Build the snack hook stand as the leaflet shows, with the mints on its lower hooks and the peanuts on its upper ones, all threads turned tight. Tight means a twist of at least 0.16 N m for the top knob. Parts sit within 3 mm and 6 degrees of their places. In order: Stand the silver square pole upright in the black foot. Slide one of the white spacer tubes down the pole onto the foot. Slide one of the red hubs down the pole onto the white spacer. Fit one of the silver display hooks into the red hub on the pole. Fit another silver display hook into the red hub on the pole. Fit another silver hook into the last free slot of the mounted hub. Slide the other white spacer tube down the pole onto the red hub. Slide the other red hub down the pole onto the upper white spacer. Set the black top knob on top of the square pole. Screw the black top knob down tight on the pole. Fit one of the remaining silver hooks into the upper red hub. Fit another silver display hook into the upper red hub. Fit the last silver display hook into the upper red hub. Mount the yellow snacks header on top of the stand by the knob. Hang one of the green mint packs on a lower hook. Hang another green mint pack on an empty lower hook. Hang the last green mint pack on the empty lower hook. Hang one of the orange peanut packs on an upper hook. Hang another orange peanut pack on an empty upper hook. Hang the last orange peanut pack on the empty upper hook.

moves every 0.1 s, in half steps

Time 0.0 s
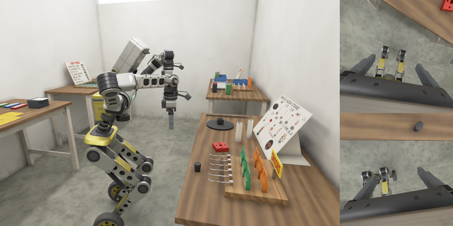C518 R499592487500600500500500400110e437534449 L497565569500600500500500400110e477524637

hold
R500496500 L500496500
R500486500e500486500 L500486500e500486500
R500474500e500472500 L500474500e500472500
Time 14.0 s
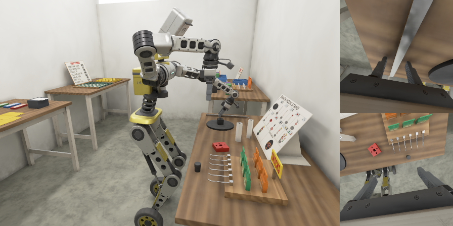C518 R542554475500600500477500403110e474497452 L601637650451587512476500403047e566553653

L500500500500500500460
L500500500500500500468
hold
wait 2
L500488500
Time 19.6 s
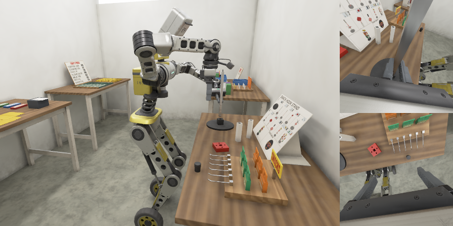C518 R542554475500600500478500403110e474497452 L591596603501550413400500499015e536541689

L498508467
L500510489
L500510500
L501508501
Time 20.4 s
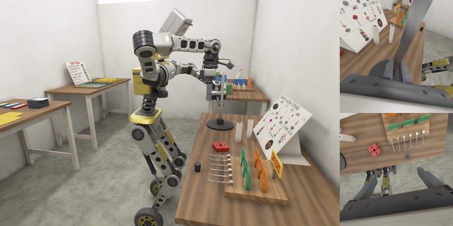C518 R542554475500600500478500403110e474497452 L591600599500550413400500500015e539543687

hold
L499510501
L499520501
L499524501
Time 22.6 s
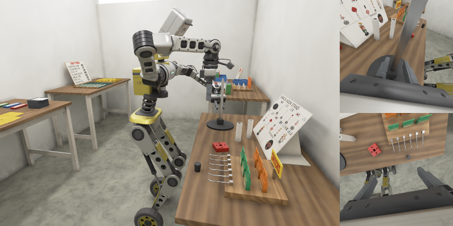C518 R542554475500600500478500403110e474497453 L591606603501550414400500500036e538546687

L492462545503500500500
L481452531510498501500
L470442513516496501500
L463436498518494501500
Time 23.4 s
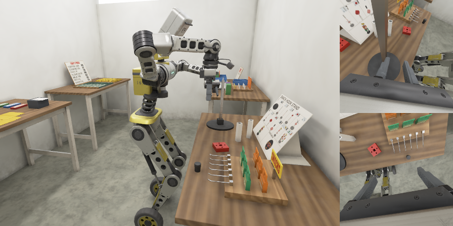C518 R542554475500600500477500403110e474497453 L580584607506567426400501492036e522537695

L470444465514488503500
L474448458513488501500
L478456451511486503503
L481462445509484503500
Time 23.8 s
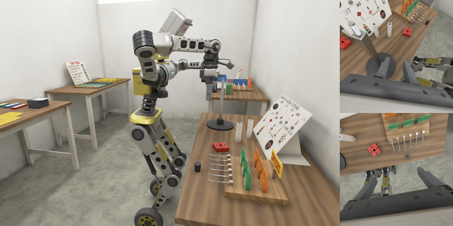C518 R542554475500600500477500403110e474497453 L573572599512574434401501483036e527536693

Re500500500 L488470441506482503507e560484472
L495476436503480503500
L500484434503478503504
L503492433503476503500
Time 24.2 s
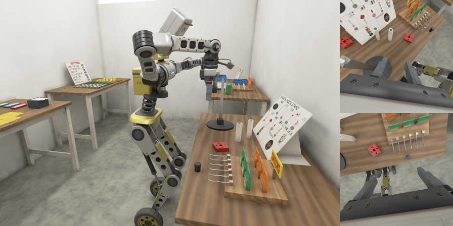C518 R542554475500600500478500403110e474497453 L571566586520577440405501470047e541533686

L510498432501474501505
L515506430500470503500
L519514429500466503504
L522522432501464501500
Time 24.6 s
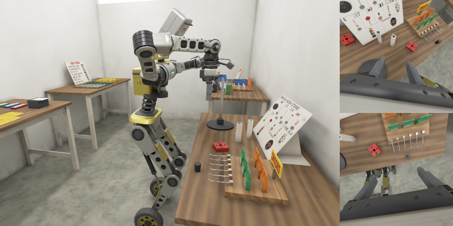C518 R542554475500600500478500403110e474497453 L574567569532579447415500448056e558530669

L523528439501462501504
L522534446501462501500e548494407
L522538452501462501500
L522540457501462501500
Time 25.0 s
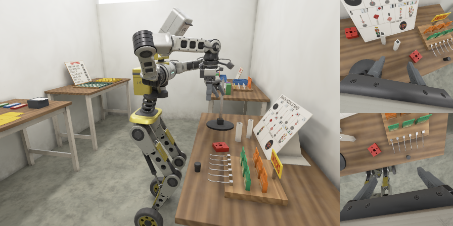C518 R542554475500600500478500403110e474497453 L579574556545580460433500426060e570529649

L521546462500462503500
L521550464500462503500
L519554466500462500500
L518558467500462497500
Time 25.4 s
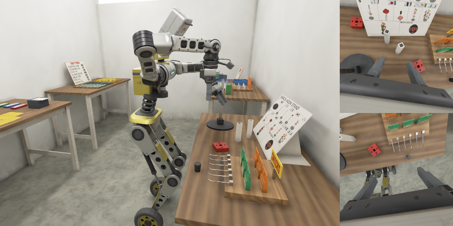C518 R542554475500600500478500403110e474497453 L584585548553581474457500410060e574535631

L519562469500462497500
L521566467499464496500e498540428
L521570467498464493500e492540425
L519572466497464492500
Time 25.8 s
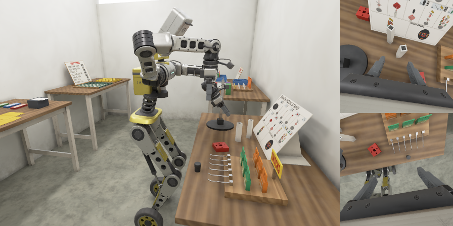C518 R542554475500600500478500403110e474497453 L588599541561578491484501401060e574543614

L519574466498464490500
L521578464498466487500
L519570469501470487500
L512554476501478490500
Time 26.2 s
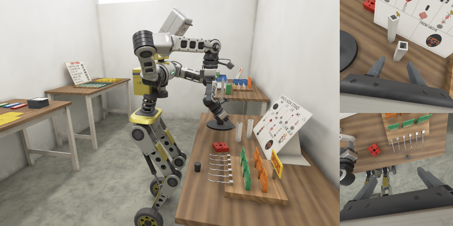C518 R542554475500600500477500403110e474497453 L593615533568573507510501400060e567556598

L508534486500486494500e478518462
L504514493500494497500
L501502499
hold
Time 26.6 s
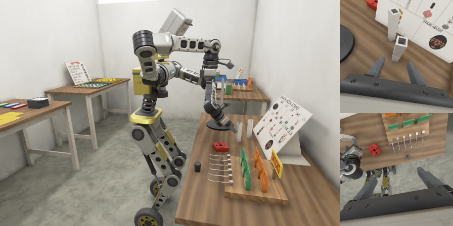C518 R542554475500600500478500403110e474496452 L594620531570571512516500401060e564558593

hold
L500500500
hold
hold
L517516503
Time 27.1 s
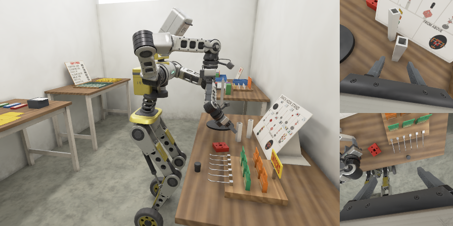C518 R542554475500600500478500403110e474497452 L594620531570571512516500401060e564558593

L533530504
L537534505
L531530505
L524524504
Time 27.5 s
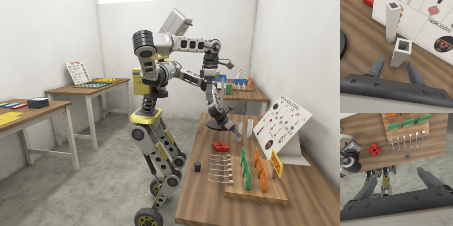C518 R542554475500600500477500403110e474497452 L601627533570571512516501401060e563561593

L518518504
L510512501
L507508501
hold
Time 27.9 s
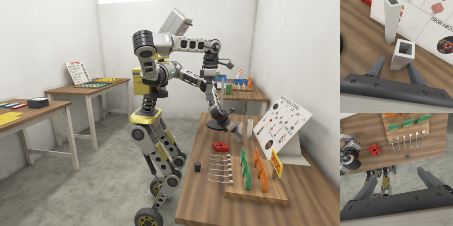C518 R542554475500600500478500403110e474497452 L604630533570571512516501401060e562563593

hold
L500498500499500501460
L500498500500500500460
L500500500500500500460
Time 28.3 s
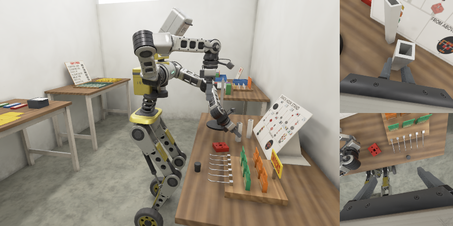C518 R542554475500600500478500403110e474497452 L604629533570571511516500401024e563563593

L500500500500500500476
hold
hold
L500486500
L500470500
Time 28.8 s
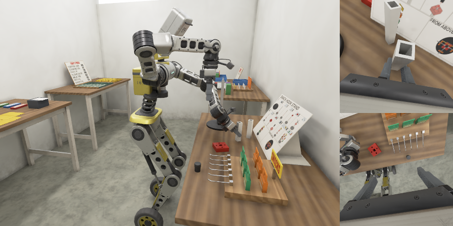C518 R542554475500600500478500403110e474497452 L604627533570571511516500401024e563562594

L501454501500502500500e517470511
L500442508500504500500e523460522
L499436527499516501500e535454556
L498434542499528504500
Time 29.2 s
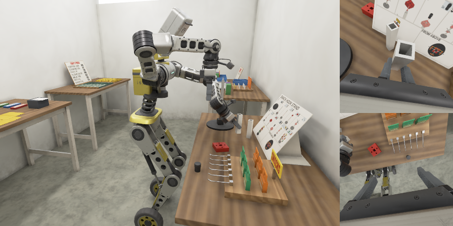C518 R542554475500600500477500403110e474497452 L603615537570572505507500400024e568554600

L499432552501534504500
L498428551501536504500
L498426548501536504500e516440596
L496422547500536503500e506440598
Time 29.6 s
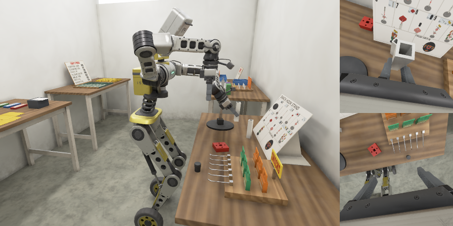C518 R542554475500600500478500403110e474497452 L603599548566574487481500402024e574542622

Re499496501 L495420543500538503500e496442596
L494418541501538501500e487444594
L493416538501536501500e480450587
L491414535500536500500e473456585
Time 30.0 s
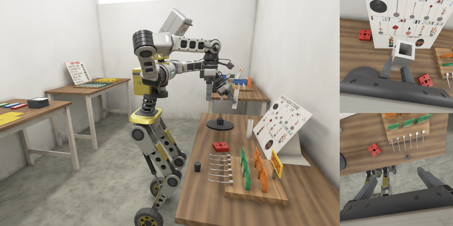C518 R542554475500600500478500403110e474496453 L601581556559574469454500411024e572530642

L489416534500536500500e467458583
L488418536500536500500
L485420536500536500500
L482424536499536499500
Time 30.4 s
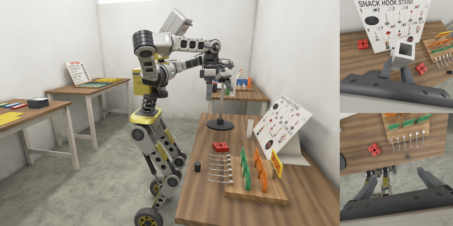C518 R542554475500600500478500403110e474496453 L598563564549574454432500427024e564523659

L482428536499536499500
L482432538499536499500
L482438541499536499500
L482446544499536499500
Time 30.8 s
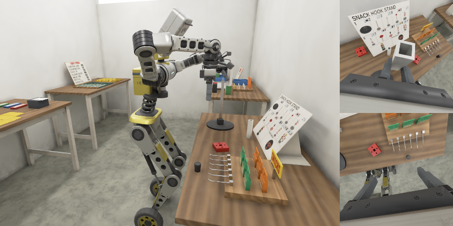C518 R542554475500600500477500403110e474496453 L594548573536573441415500448024e555522672

L482452547499536499500
L484456548499538499500
L487464551499538499500e471506527
L489472554499536499500
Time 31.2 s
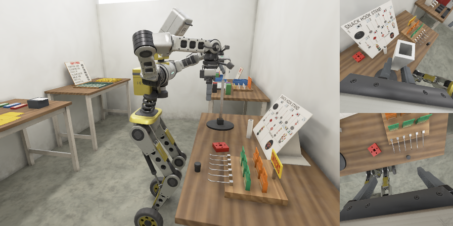C518 R542554475500600500478500403110e474496453 L591540584519572433404500473024e548524679

L494480558499536499500
L498488559500536500500
L502496552500530500500
L505500538500522500500
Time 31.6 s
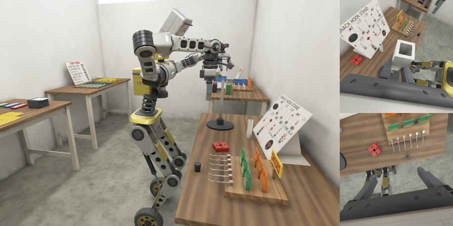C518 R542554475500600500478500403110e474496453 L591537596503571430400500497024e544527683

L503500520
hold
L500500500500500500500
hold
hold
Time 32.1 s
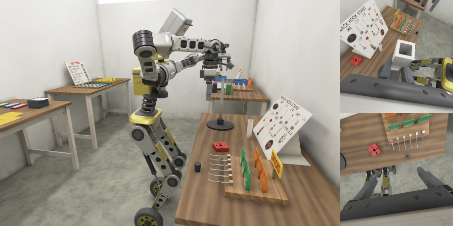C518 R542554475500600500478500403110e474496453 L591537598500571430400500500024e544527683

L501508501
L501514504
L500514503
L500512500
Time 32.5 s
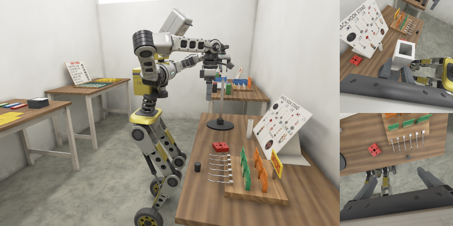C518 R542554475500600500478500403110e474496453 L591540598500571429400500499024e544528684

L500512500
L500516500
L500516500
L500516500
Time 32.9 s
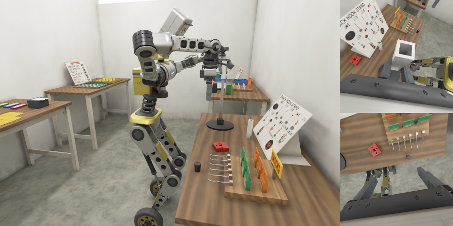C518 R542554475500600500478500403110e474496453 L591543598500571429400500499024e543529684

L500516500
L500514500
L500510500
L500508500
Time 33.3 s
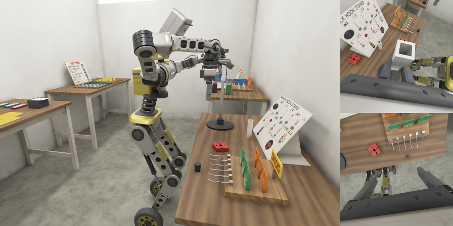C518 R542554475500600500478500403110e474496453 L591546598500571430400500499024e542530685

L501506501
hold
hold
hold
L500510500
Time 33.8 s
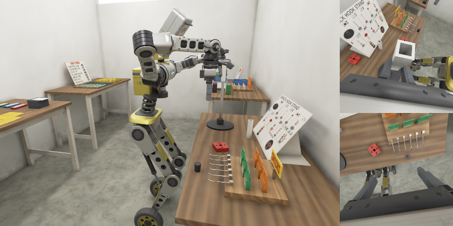C518 R542554475500600500478500403110e474496453 L591546598500571430400500499024e542531685

L500524500
L499544501
L500560500
L500580500e490514507
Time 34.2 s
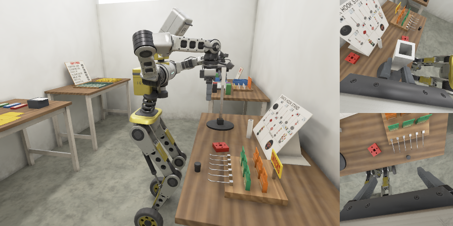C518 R542554475500600500478500403110e474496453 L591555598500571430400500499024e541533686

L500594500e487512507
L500602500
L500602500
L499600501
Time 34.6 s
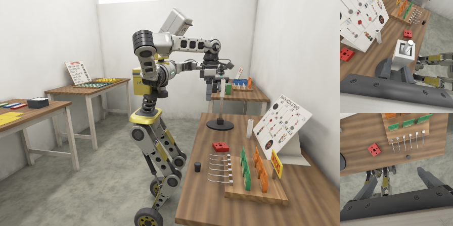C518 R542554475500600500477500403110e474496453 L591577598500571429400500500024e539537687

L499600501
L500602500
L503602500
L501602501
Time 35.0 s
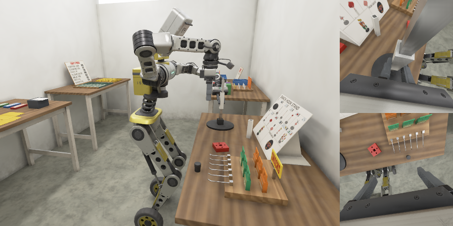C518 R542554475500600500477500403110e474496453 L591599598500571429400500500024e541543686

L501596501e515522487
L500572500
L500544500
L500524503
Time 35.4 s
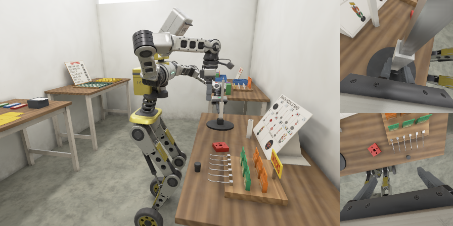C518 R542554475500600500478500403110e474496453 L591615598500571430400500500024e544547683

L501512501
L501506501
hold
hold
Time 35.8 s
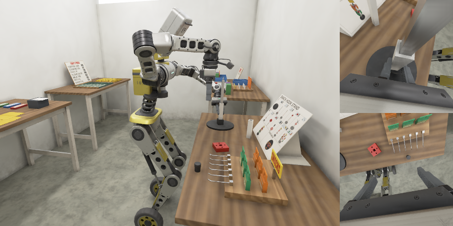C518 R542554475500600500478500403110e474496453 L591617598500571429400500500024e544548683

L501506501501500499521
hold
hold
L499498499
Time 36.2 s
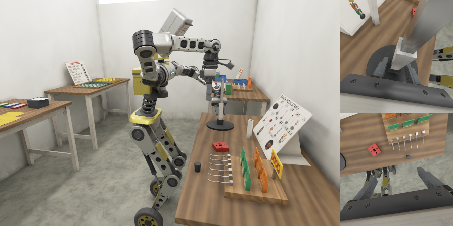C518 R542554475500600500478500403110e474496453 L591618598501571430400501500045e544548683

L499492504
L500484514
L500474525
L498464537
